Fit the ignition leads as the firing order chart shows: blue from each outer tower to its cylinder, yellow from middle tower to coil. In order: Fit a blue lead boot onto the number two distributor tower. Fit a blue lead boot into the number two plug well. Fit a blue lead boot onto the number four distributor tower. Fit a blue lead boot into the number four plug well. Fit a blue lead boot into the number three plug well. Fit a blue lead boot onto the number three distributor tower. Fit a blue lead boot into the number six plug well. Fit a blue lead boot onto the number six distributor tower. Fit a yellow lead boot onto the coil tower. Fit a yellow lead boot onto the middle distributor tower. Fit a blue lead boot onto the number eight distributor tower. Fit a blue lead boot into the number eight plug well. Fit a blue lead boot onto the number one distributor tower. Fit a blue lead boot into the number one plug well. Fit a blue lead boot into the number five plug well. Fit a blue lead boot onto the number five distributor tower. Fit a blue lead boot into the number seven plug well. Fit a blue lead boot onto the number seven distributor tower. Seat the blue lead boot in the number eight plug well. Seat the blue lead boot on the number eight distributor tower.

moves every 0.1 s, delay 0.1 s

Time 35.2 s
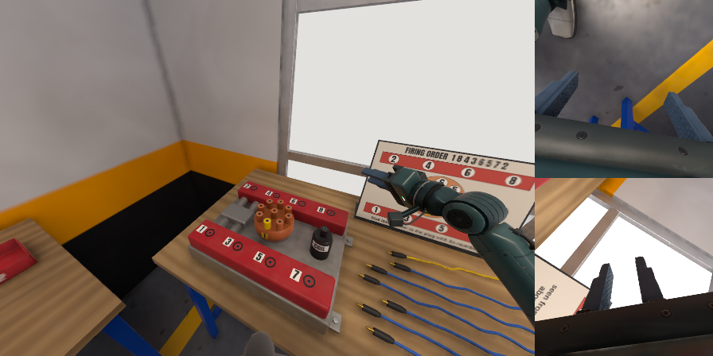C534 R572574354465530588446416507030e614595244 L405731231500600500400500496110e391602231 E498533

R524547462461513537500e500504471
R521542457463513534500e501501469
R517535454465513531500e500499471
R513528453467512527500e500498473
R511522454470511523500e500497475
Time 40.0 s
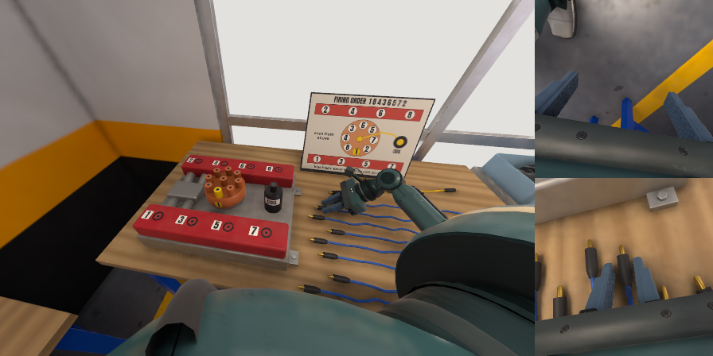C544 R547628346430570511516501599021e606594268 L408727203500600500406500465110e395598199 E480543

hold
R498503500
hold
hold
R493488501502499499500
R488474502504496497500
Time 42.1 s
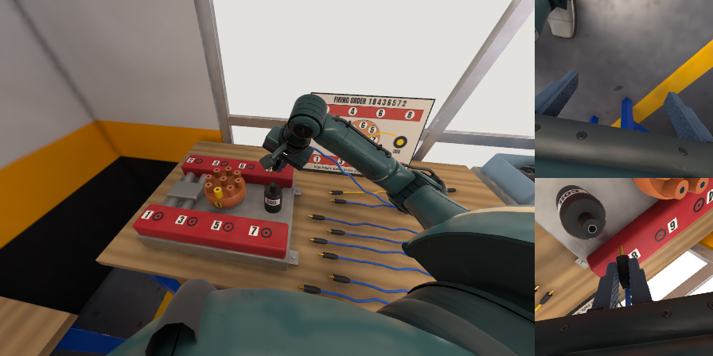C544 R501582349481586547411464529015e578570320 L408727203500600500406500465110e395598199 E480543

R456489480516481483500e461461526
R455492477515481482500e453460522
R455496476515482483500e449457517
R459500480513484485500e451461510
R467503485510487487500e461468505
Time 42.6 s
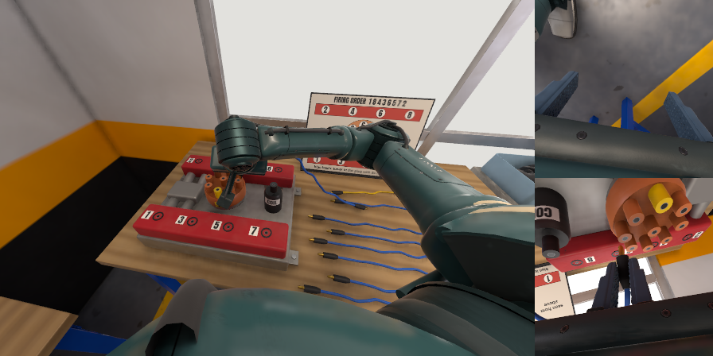C544 R479578339487575565401490492015e558552330 L408727203500600500406500465110e395598199 E480543

R482503493506492493500e479482501
R495501498e495495500
Re500498500
hold
R500500500
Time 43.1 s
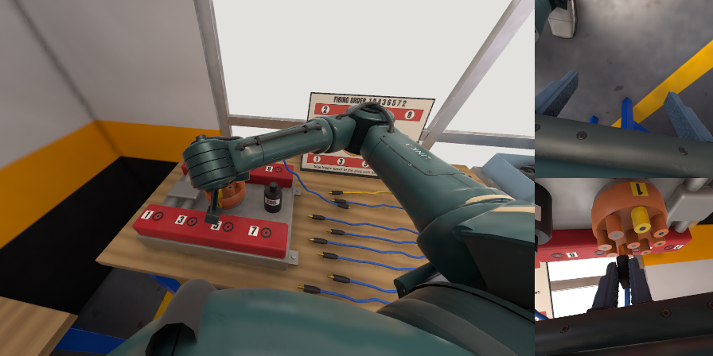C544 R473579336487571570402500482015e548543331 L408727203500600500406500465110e395598199 E480543

hold
R500500500500500499500
hold
R500500500
R502504499
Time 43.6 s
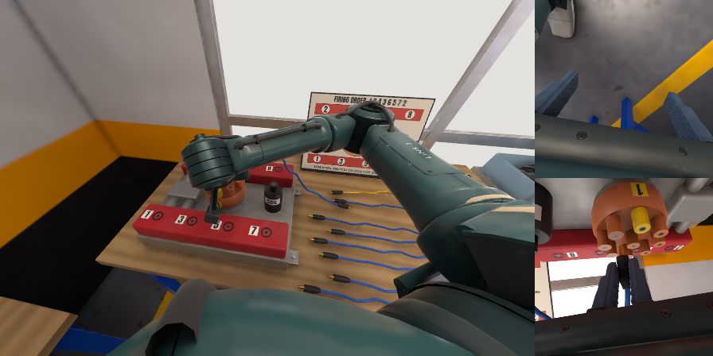C544 R473579336488571569402500482015e547543331 L408727203500600500406500465110e395598199 E480543

R504508498
R503508499
R501506500
R500507500
R500509500
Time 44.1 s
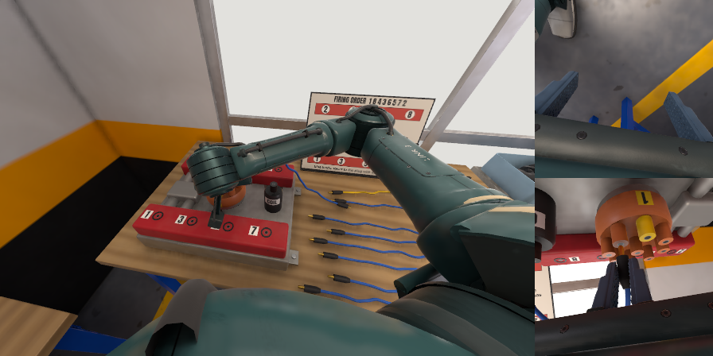C544 R474583335488571569402500482015e548545331 L408727203500600500406500465110e395598199 E480543

R500506500
hold
hold
R500509500
R500515500
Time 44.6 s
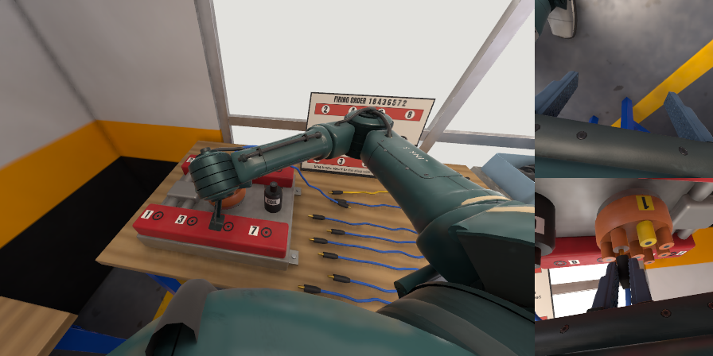C544 R474584335487571570402500482015e548546331 L408727203500600500406500465110e395598199 E480543

R501516499
R501517499
R501514499
hold
hold
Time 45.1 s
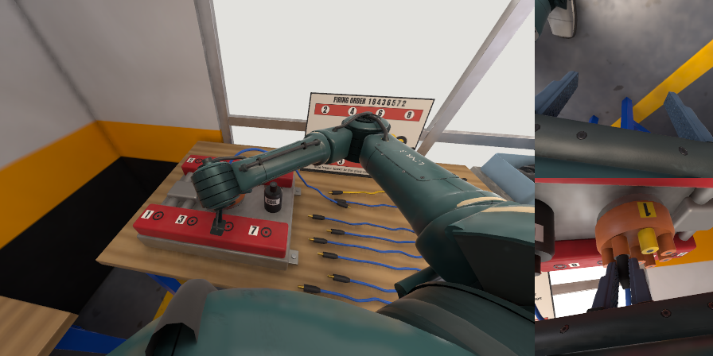C544 R473587335487569572402500483014e548548331 L408727203500600501406500465110e395598199 E480543

R500506500
R500499501
R500498501
R500497500
hold
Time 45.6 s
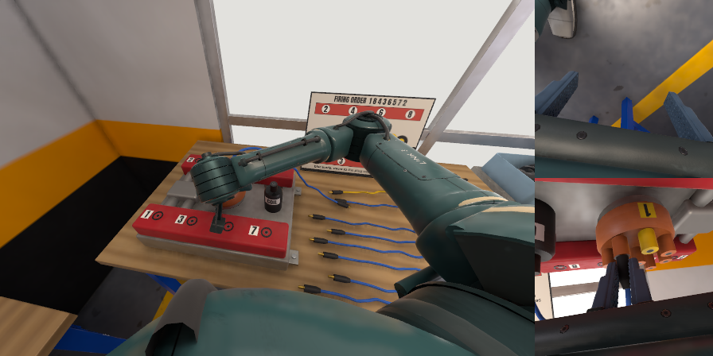C544 R474586335488571569402500482015e548547330 L408726203500600500406500465110e395598199 E480543

hold
R500497500500500500513
hold
hold
hold
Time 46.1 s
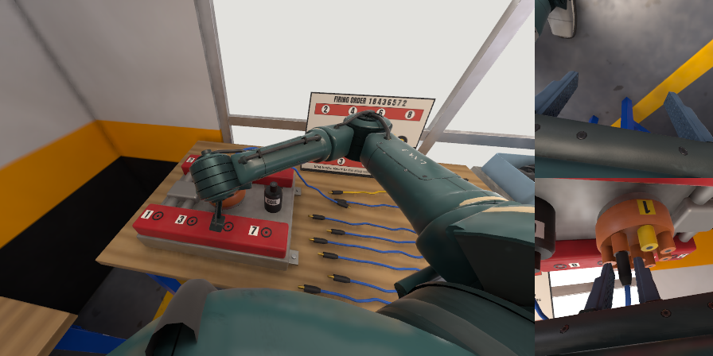C544 R474585335488571569402500482028e548547330 L408727203500600500406500465110e395598199 E480543

R501495494e498488501
R503483482e495473502
R511479481497496498500e507466501
R525483490490489495500e534473499
R540493501484484492500e562488496
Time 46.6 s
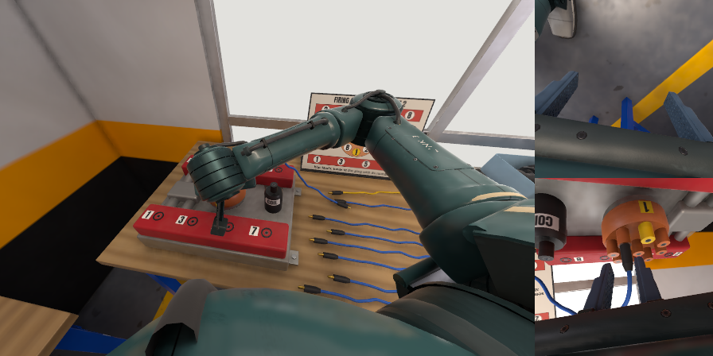C544 R479579329486576563403503475028e554536331 L409727203500600500406501465110e396598199 E480543

R550503509483480490500e575498488
R554511512483478489503
R555515512484478488500
R555519510485478487500
R555523508486478487500
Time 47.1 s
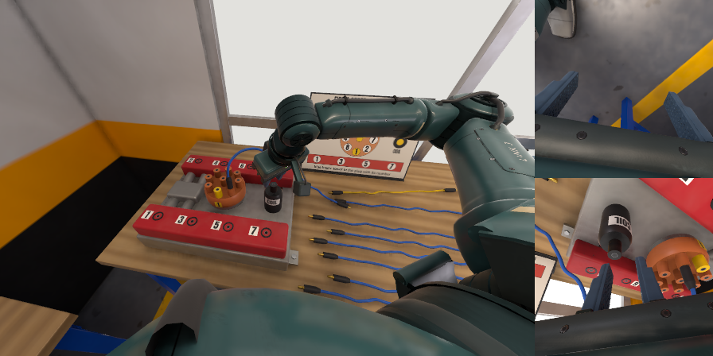C544 R508584335486594530423509437031e591537320 L408727203500600500406500465110e395598199 E480543

R555524507487478487500
R555526507488477485500
R553528508489477484500e518503486
R552529509489478484500e513502489
R552529512490478483500e506505494
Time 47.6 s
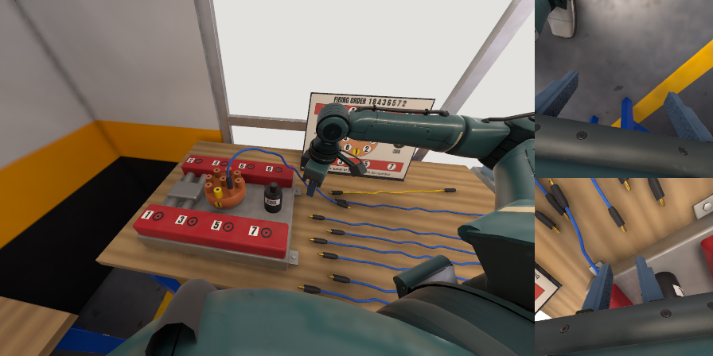C544 R538599339506600505458507409031e605540310 L408727203500600500406500465110e395598199 E480543

R551531515490478482500e501507499
R546527516492481484500e499504501
R537520515494485487500
R524512511496490491500
R510505505
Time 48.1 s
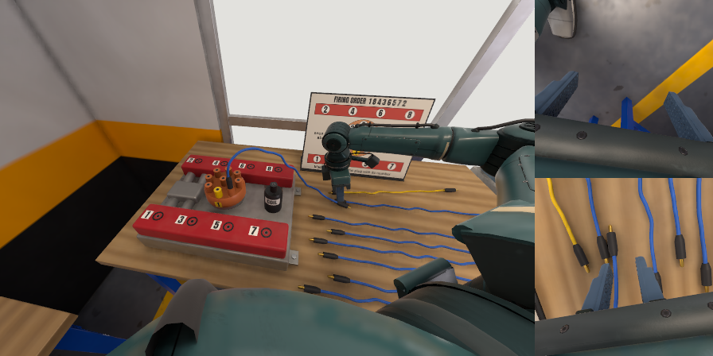C544 R560612347531595496490499401031e605543310 L408727203500600500406500465110e395598199 E480543

R502501501
hold
hold
R505511504500503495495
R510522507499505490500
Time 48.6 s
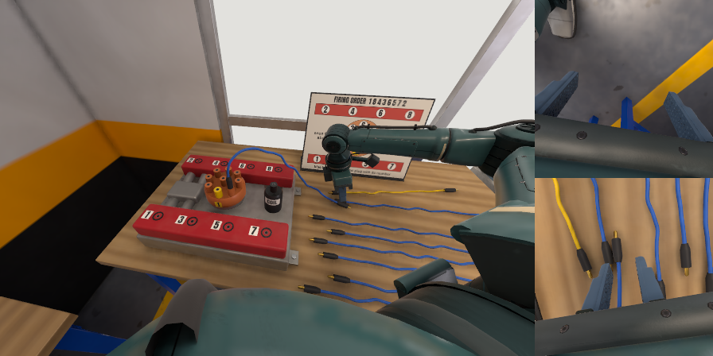C544 R561612348533594497490500401031e605543310 L408727203500600500406500465110e395598199 E480543

R511525506499505491500
R511523503500503494500
R509519501
R506515500500501500475
R503508500
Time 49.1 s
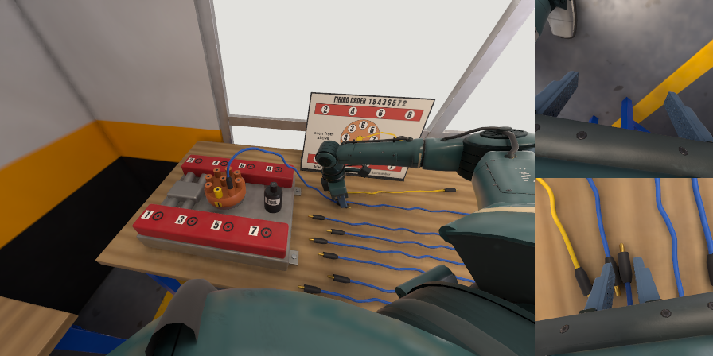C544 R567625350543590493483501401017e600548313 L408727203500600500406500465110e395598199 E480543

R502504499500500500500
hold
hold
hold
R494489500500500502500
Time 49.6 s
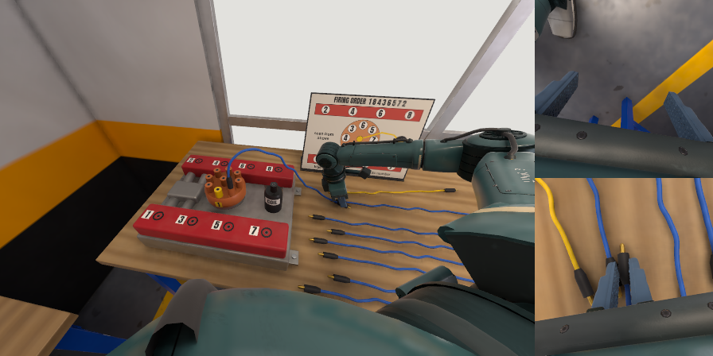C544 R567625350544590494483501401015e601548314 L408727203500600501406500465110e395598199 E480543

R484475501501500506500
R466466502503501515500
R450466502504502523500
R442468504505502525500e501490500
R440470505506502526500e498491502
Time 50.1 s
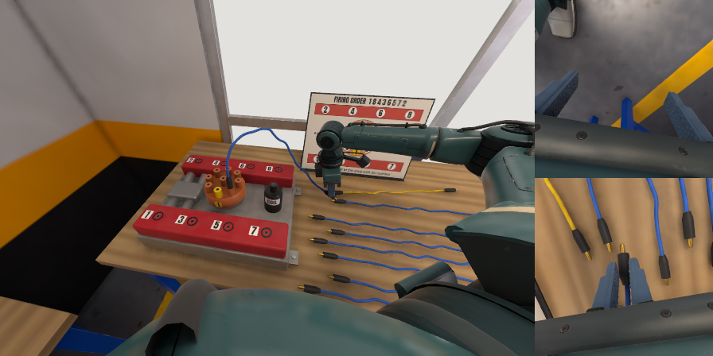C544 R546609351515599499481502402015e602543312 L408727203500600500406500465110e395598199 E480543

R438472506506501526500
R438474508506501526500
R437477511506502526500
R436479513506502526500
R436483516506501525500
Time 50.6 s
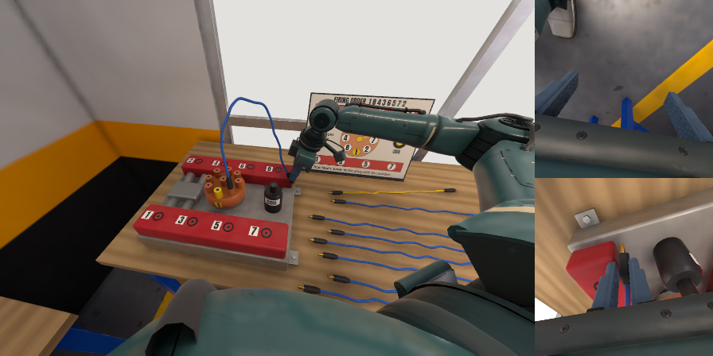C544 R512596355467594510477502403015e598544316 L408727203500600500406500465110e395598199 E480543

R438487519506501523500e480508513
R439491522506501520500e473507516
R440494524505501516500
R441497525504501512500
R442498526503501508500
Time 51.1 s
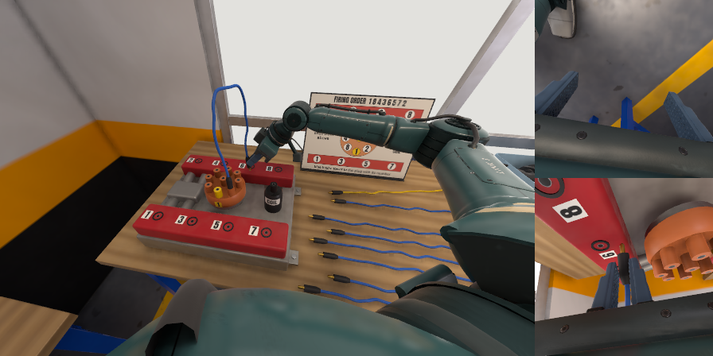C544 R478590367438576517475502403015e581548325 L408727203500600500406500465110e395598199 E480543

R443499525502500504500
R443499523502500502500
R442500521
R444502519e436498502
R452506516500501500500
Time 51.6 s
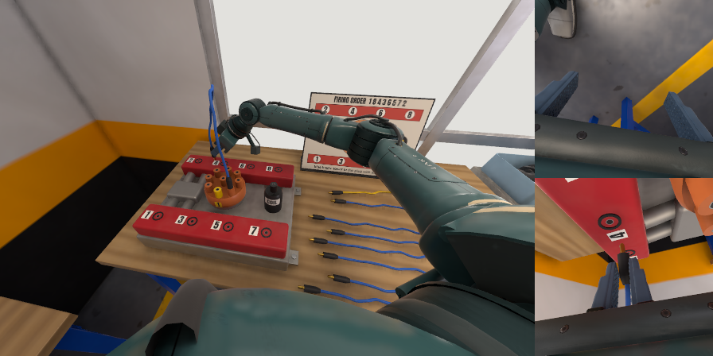C544 R450590377434573518476502403015e555551330 L408727203500600500406500465110e395598199 E480543

R464509512
R481508506
hold
hold
hold
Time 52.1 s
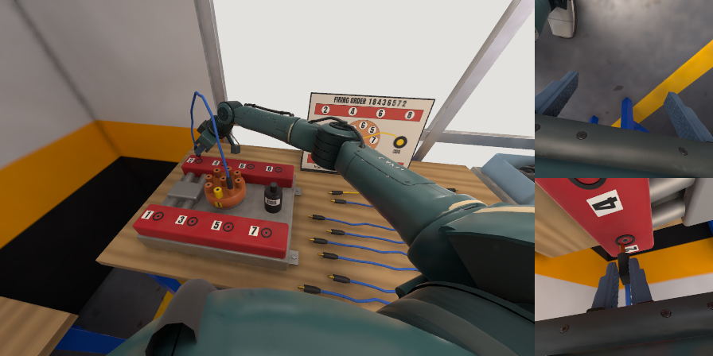C544 R437592381434573519475502403015e535551328 L408727203500600500406500465110e395598199 E480543

hold
hold
hold
hold
R499500500
R497499498
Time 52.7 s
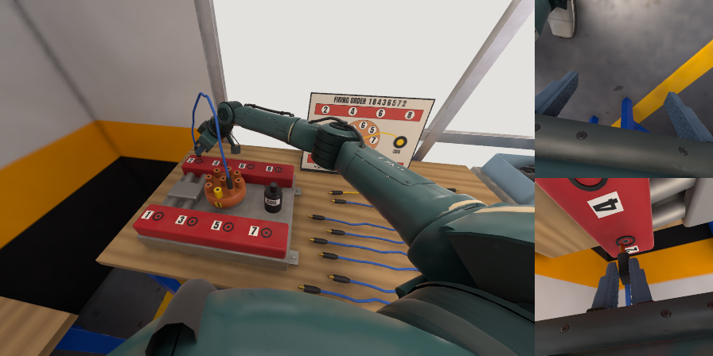C544 R437593382434573519475502403015e535551328 L408727203500600500406500465110e395598199 E480543

R495498497
R496499498
R498502499
R500504500
R500505500
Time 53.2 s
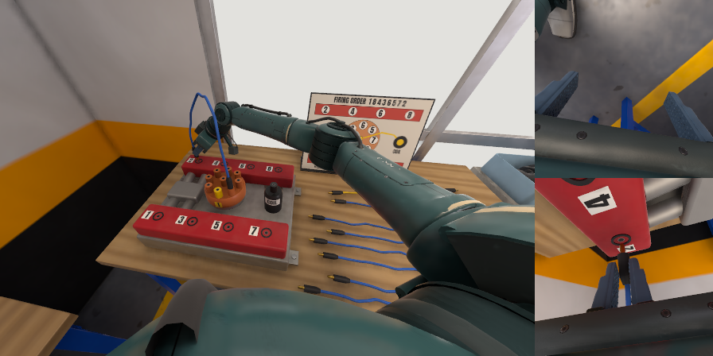C544 R435593381434573519475502403015e534552328 L408727203500600500406500465110e395598199 E480543

R500507500
R500508500
R501507500
R501507500500500499500
hold
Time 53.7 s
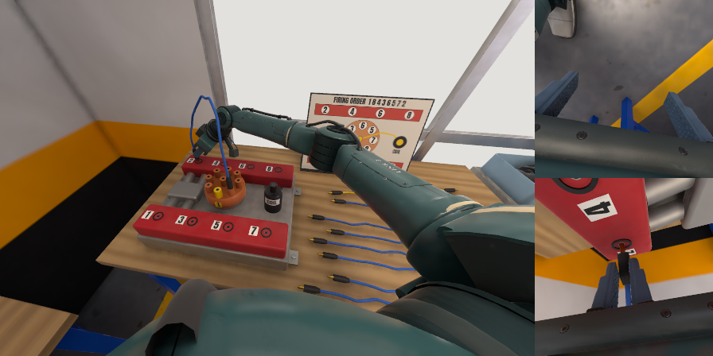C544 R435594381433572519475502403015e534553328 L408727203500600501406500465110e395598199 E480543

hold
R501501501
R500496500
R499495500
hold
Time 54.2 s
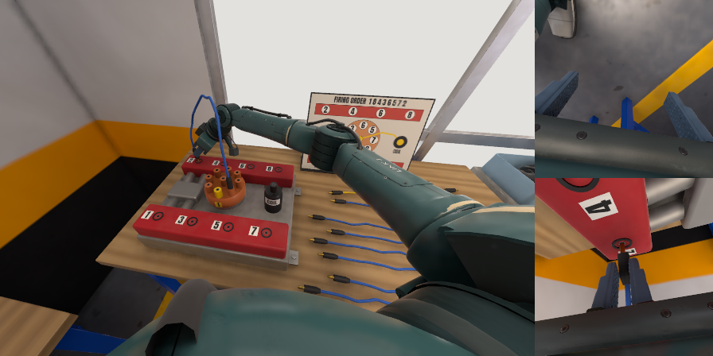C544 R435593380435573519475502403015e534552327 L408727203500600500406500465110e395598199 E480543

hold
hold
hold
hold
R502500500501500502500
R503501499501500503500
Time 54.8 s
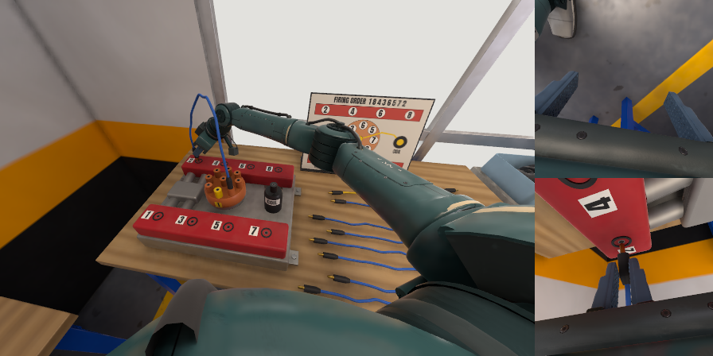C544 R435593381434572519475503403015e535552328 L408727203500600500406500465110e395598199 E480543

R502505499501500502500
R500508500
R500507500
hold
hold
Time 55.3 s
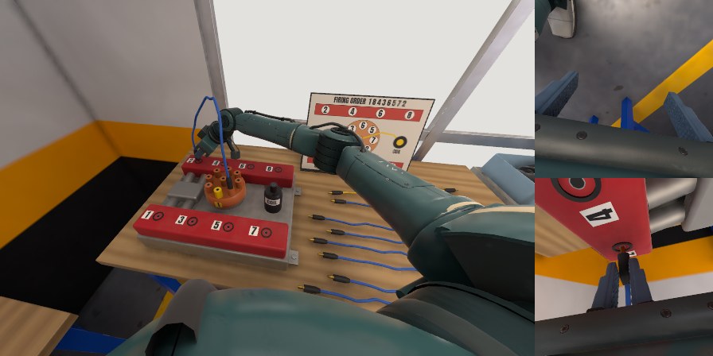C544 R436595380432571520475503403015e536554328 L408727203500600500406500465110e395598199 E480543

R501509500
R501515500
R501518500
R502518500
R502517500
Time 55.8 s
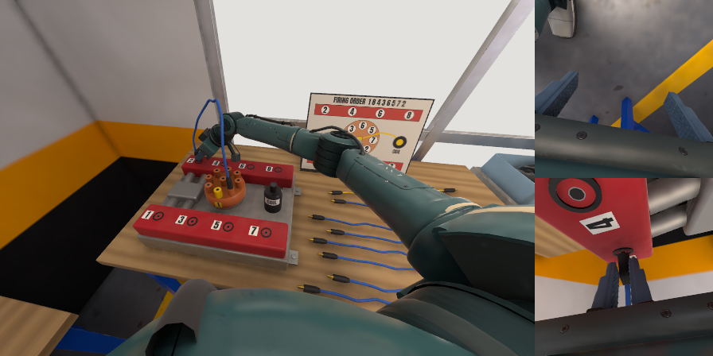C544 R436598381431569521475503403015e536557328 L408727203500600501406500465110e395598199 E480543

R502512500
R501506500
R501500501e497492501
R500498501
hold
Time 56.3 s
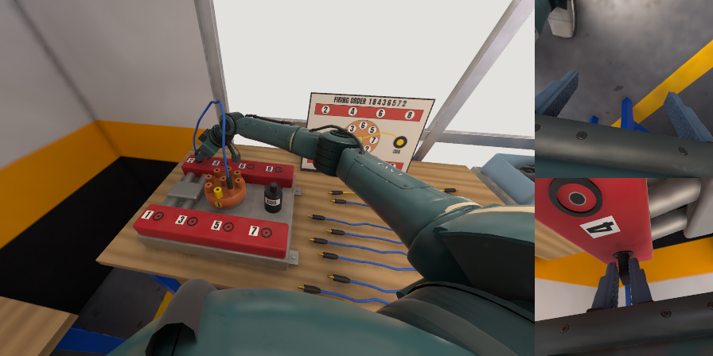C544 R436598380432571520475503403015e536555328 L408727203500600500406500465110e395598199 E480543

hold
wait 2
R501498500500500500512
hold
R500500500
hold
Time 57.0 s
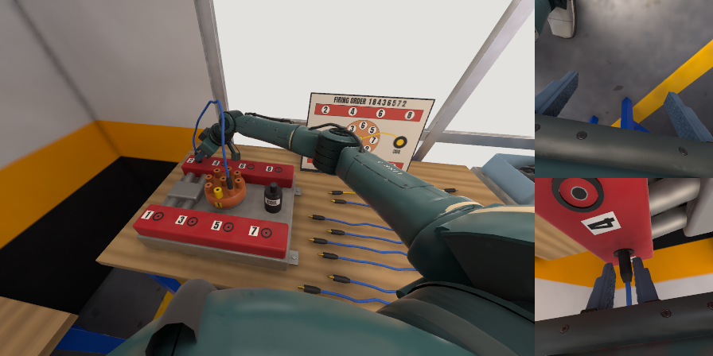C544 R436597380432571519475503403027e536554328 L408727203500600500406500465110e395598199 E480543

R505495498
R516483495
R527480498498503500500
R534490506494508500500
R536500511488513501500
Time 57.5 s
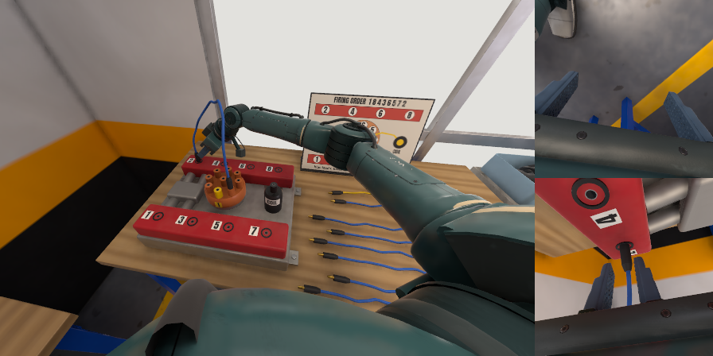C544 R444591380433572520471501404027e547552330 L408727203500600500406500465110e395598199 E480543

R534503510483518501500
R533503505481522501503e522493501
R534501500481523501500
R537500497481524502500
R538498494481524502500
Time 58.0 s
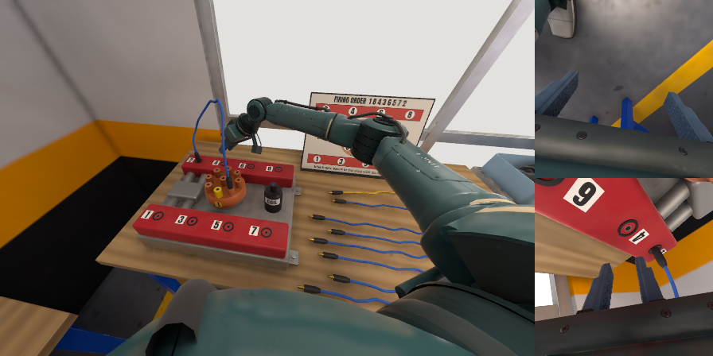C544 R462592383439577521441475423030e558549330 L408727203500600500406500465110e395598199 E480543

R540497491481524502500
R541497488482524503500
R542497485482524504500
R543497482482524505500e541494485
R545498480482524505500e543492481
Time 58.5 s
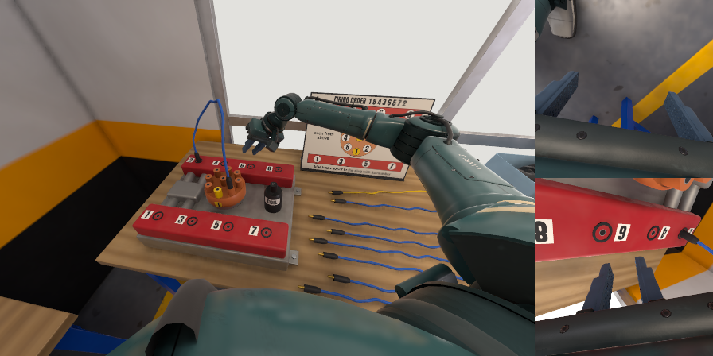C544 R484591378445581520418451470030e578547326 L408727203500600500406500465110e395598199 E480543

R545499477482524505500
R545500475482524505500
R546501473482524506500
R546502471482524507500
R546504468482524507500
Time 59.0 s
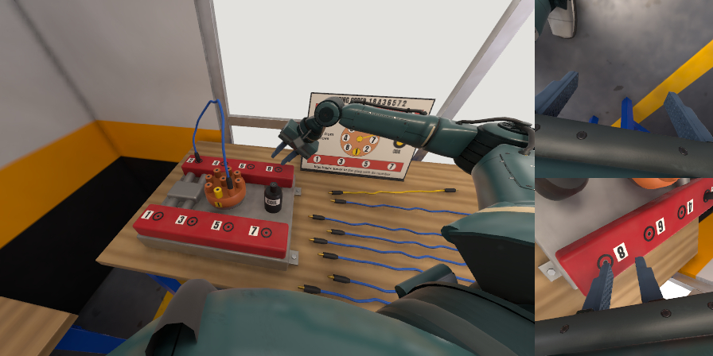C544 R512590363446582519425443533030e607545308 L408727203500600500406500465110e395598199 E480543

R546507466482524507500
R545509465482523508500
R545512464482523508500
R544515463481522509500
R541519462481522509500
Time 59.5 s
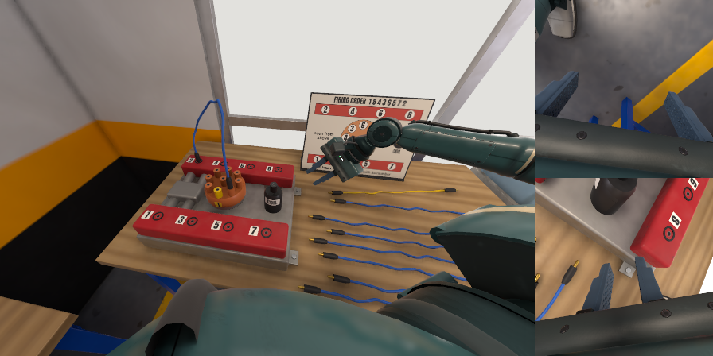C544 R537595344442580516459454579030e625539281 L408727203500600500406500465110e395598199 E480543

R539523463481522509500e515487450
R537527463481521509500
R533530466481520510500
R527533472481519510500
R518532484483517508500
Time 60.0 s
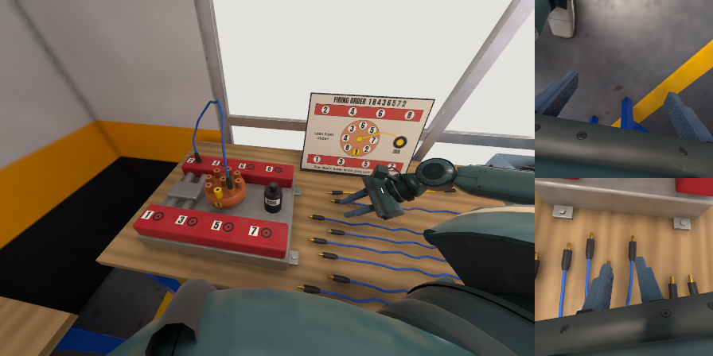C544 R557610325434574513502484599030e629534260 L408727203500600500406500465110e395598199 E480543

R511526493488512506500
R504513498494505503500
R501503500
hold
hold
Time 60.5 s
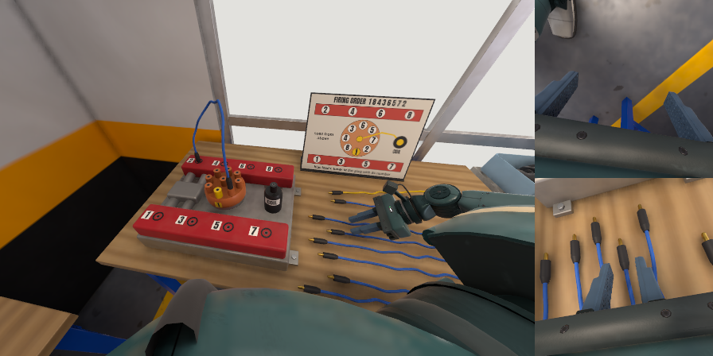C544 R561618322430570512517500599030e629535261 L408727203500600500406500465110e395598199 E480543

R492508500500499500495
R484517501500497500500
R482520502
R485518501500499499500
R489515501
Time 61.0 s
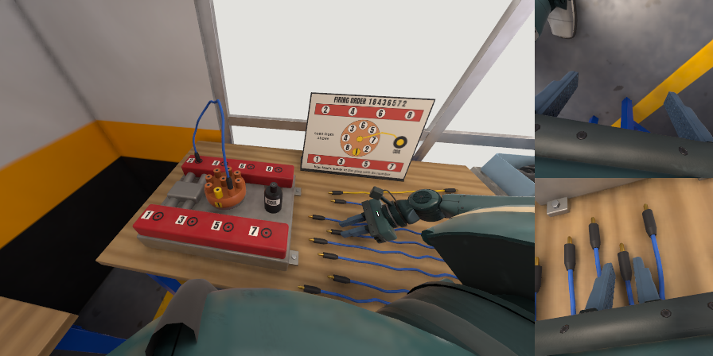C544 R554626322430571510514500599025e628538270 L408727203500600500406500465110e395598199 E480543

R492512501500500500475
R495506501
hold
hold
hold
hold
